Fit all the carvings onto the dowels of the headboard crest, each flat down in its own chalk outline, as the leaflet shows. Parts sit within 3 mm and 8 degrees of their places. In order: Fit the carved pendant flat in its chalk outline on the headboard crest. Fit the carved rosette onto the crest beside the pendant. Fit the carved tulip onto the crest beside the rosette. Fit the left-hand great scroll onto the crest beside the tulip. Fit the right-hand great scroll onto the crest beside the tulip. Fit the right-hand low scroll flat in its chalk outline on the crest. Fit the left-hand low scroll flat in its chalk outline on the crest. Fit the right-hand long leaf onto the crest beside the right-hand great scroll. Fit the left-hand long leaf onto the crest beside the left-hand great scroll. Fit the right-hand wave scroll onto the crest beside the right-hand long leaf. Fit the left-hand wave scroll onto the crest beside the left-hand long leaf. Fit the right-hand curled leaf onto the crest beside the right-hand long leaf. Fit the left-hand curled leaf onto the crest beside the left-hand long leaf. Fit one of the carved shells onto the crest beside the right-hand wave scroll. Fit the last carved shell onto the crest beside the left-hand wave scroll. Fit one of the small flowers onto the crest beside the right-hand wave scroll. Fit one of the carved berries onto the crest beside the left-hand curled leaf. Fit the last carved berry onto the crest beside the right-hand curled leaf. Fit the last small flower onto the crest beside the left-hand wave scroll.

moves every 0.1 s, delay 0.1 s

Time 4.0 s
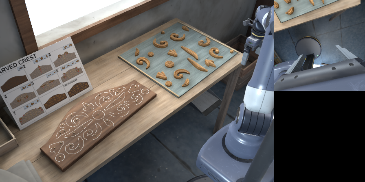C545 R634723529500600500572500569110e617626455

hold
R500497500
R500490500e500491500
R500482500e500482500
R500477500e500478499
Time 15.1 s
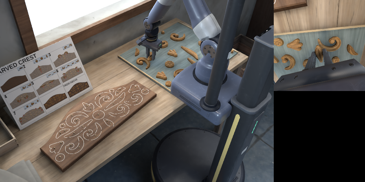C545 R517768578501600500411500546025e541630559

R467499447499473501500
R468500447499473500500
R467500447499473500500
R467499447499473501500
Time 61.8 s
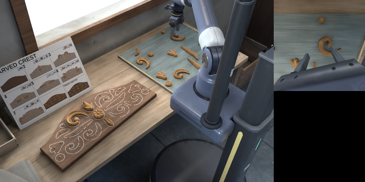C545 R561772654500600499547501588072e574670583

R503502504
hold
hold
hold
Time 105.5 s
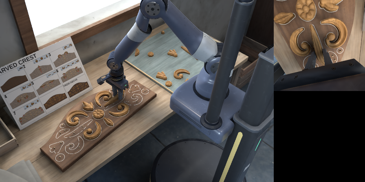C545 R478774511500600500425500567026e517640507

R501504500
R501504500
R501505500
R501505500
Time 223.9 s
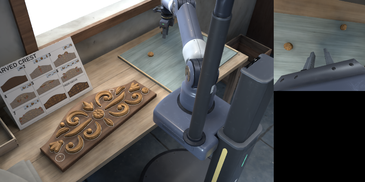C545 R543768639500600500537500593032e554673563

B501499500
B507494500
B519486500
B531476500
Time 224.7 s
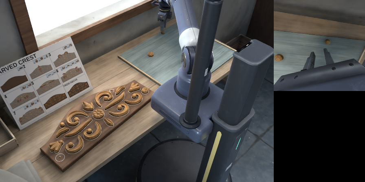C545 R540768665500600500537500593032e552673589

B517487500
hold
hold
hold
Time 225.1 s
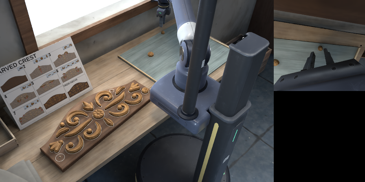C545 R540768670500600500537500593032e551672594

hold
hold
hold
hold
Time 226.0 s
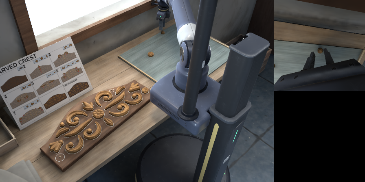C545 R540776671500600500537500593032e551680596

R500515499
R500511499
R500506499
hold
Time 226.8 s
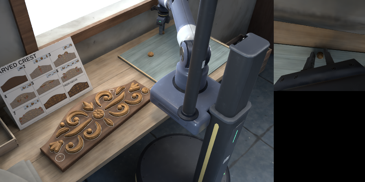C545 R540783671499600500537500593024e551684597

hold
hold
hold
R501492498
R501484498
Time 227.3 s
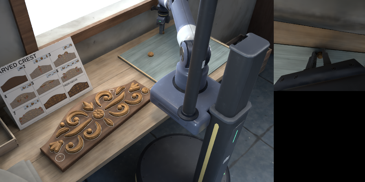C545 R540783671499600500537500593021e551683597

R500474498
R498470495500501500500
R492472484500503500500
R485480471500505500500
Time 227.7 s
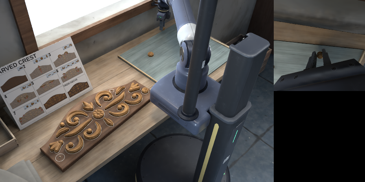C545 R539772670499600501538500592021e551672594

R478489458500507499500
R473496449500508499500
R471499444500509500500
R471500443499509501500
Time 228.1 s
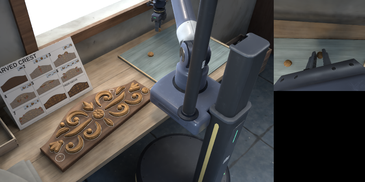C545 R529768651500600501548499588021e544653585

R472500444499509500500
R472500444499509500500
R472499445499509500500
R472499445499509500500
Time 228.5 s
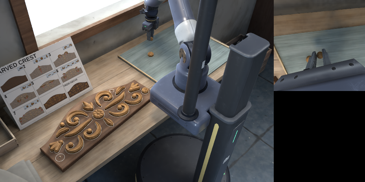C545 R517768626500600501560499580021e536642574

R471500444500509500500
R471500444500509501500
R471500444499509501500
R471499444499509500500
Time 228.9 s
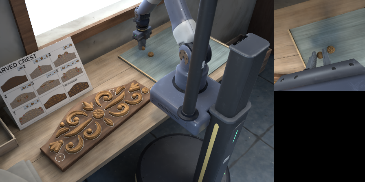C545 R504768602500600501570500571021e527636563

R471499445500509500500
R471500444500510500500
R472500445499510500500
R472500445499509501500
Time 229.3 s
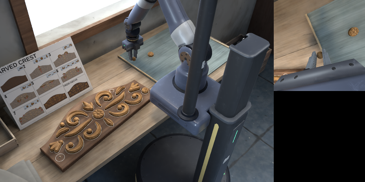C545 R492768577501600501580499560021e517632550

R472499445499509501500
R471500445500509500500
R471502446500509500500
R472504446499509501500
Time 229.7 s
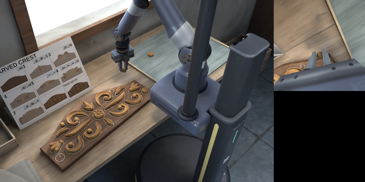C545 R480768553501600501587499549021e508631535

R474508450499508501500
R478510459499507500500
R485508474499505500500
R493506487
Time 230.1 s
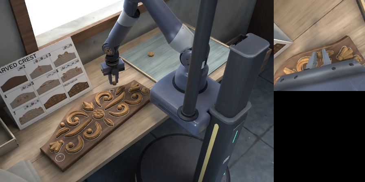C545 R470772533501600500592499538021e500635524

R498503495500501501500
hold
hold
hold
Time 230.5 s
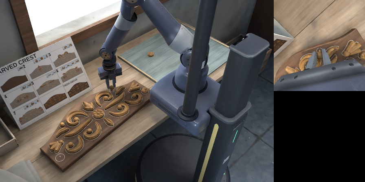C545 R468773530500600500593500537021e499635523

hold
hold
R502500502
hold
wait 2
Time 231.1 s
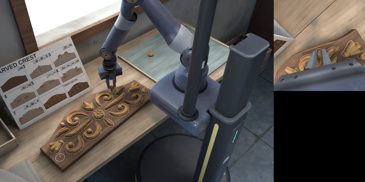C545 R469773531500600500593500537021e499635524

R501500501
R500502501
R499504501500500501500
R499505501
R500505501
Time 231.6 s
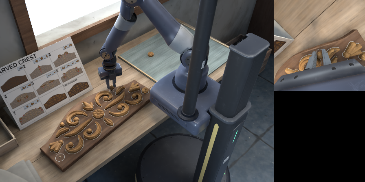C545 R468775531499600500593501537021e498637524

R501505500
R501505500
R501505500
R501504500
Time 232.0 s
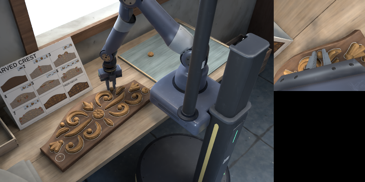C545 R468777531499600500593501537021e496639525

R501503500
hold
hold
R501499500
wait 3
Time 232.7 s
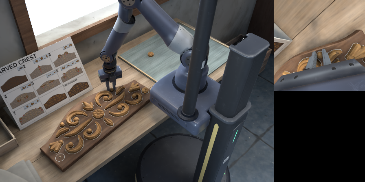C545 R468778531499600500593501537021e496639525

R501500500500500500510
R501500500500500500505
hold
hold
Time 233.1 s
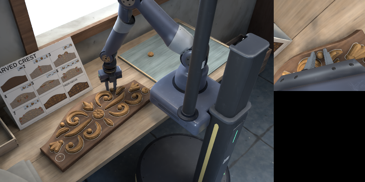C545 R468778531499600500593501537026e496639525

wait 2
R501494501
R501489501
R502482501
R504478503500500500520
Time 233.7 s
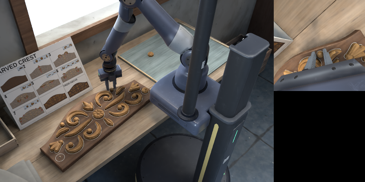C545 R468776531499600500593501537026e497638524

R510480513
R518486524
R526493537
R532498544
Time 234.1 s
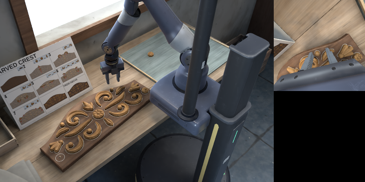C545 R473768539499600500593501537046e506631530

R534499548
R534499548
R534500548
R534500548
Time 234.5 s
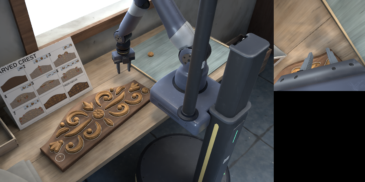C545 R487768560499600500593501537046e515630544

R534500549
R534499549
R534499549500501499500
R535500548
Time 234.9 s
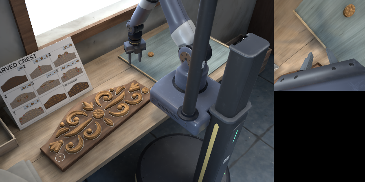C545 R501768581499600500593501537046e526631557

R534503547
R533505547
R531507543
R525509536
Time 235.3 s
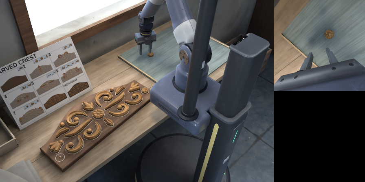C545 R516769602500600499593501536046e535636568

R517509524
R509506512
R503502504
hold
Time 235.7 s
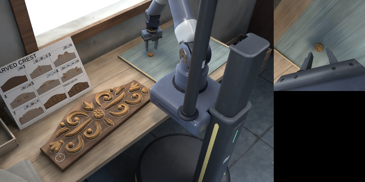C545 R522773611500600500593500536046e538640573

hold
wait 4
R500500499
hold
hold
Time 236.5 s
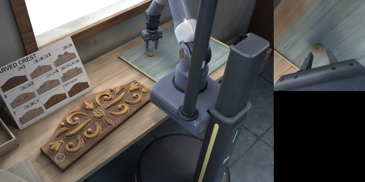C545 R521773611500600500593500536046e537640573

R501499499
hold
R500504500
R498514500501499500500
R497520500
R499519500
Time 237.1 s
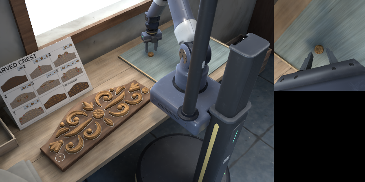C545 R521778611500600501593500537046e536644575

R500513500
R501508500
R501504500
R501502499
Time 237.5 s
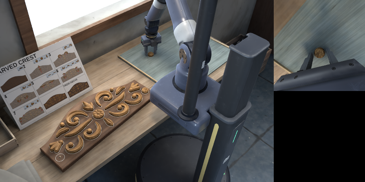C545 R521782612500600501593500537046e535647577

hold
hold
R500499500500500501460
R500499500500500501460
R501499499500500500460
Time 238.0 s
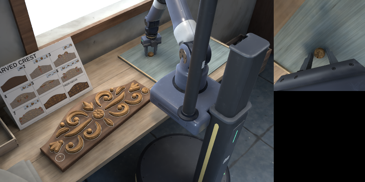C545 R521783612499600501593500537042e535647578

R501499499500500500463
hold
hold
hold
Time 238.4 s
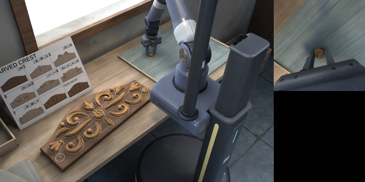C545 R521782612499600501593500537035e535647578

hold
R500493499
R500484499
R500475499
R499470496
R493473485500499500500
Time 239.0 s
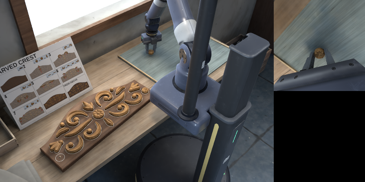C545 R521775611499600501593500537035e537640572

R485481471
R477489459500498500500
R473496450
R470500446500498500500
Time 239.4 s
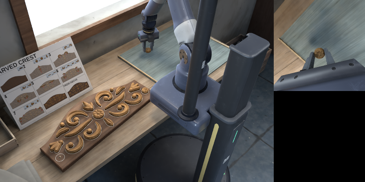C545 R513768597500600501592500539035e531632562

R470500446499498500500
R471500446499498500500
R471500446500497500500
R470500446
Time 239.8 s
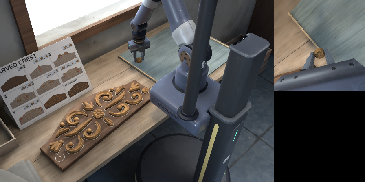C545 R500768573500600501591499542035e520629549

R470500446499498501500
R470500446499498501500
R470499445499498501500
R470499445499498500500
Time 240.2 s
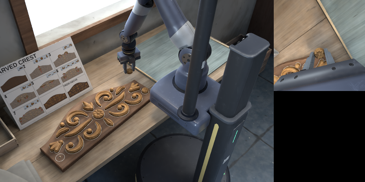C545 R488768549500600501590500545035e511629534

R470499447499498500500
R470500446499497500500
R470500446
R470500445500498501500
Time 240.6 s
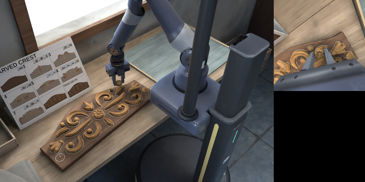C545 R475768525500600501588499548035e504630517

R470499446500498501500
R470499447499498500500
R470499447499498500500
R469499446499497501500
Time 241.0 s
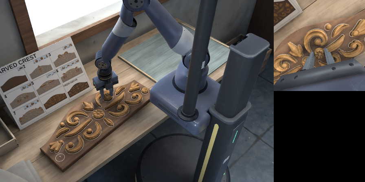C545 R462768501500600501587499550035e499634502

R470499447499497501500
R471499447499498500500
R470499446500498500500
R470499446500498500500
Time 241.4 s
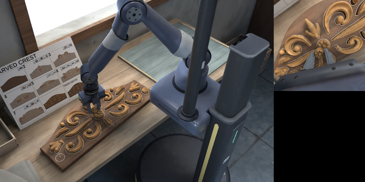C545 R449768478501600500585499553035e496640488

R471499446499498501500
R471499446499498501500
R471500447499498500500
R471502447499498500500
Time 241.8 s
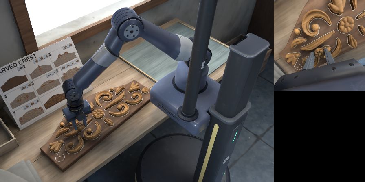C545 R436768453500600500583500556035e492651476

R471504448500498501500
R474507453500498501500
R478509459499498501500
R486507474
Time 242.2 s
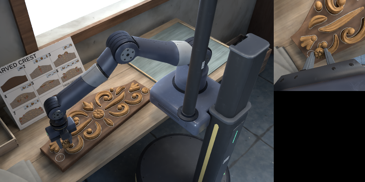C545 R425771432501600501581499558035e488670466

R493505487
R497502496
hold
hold
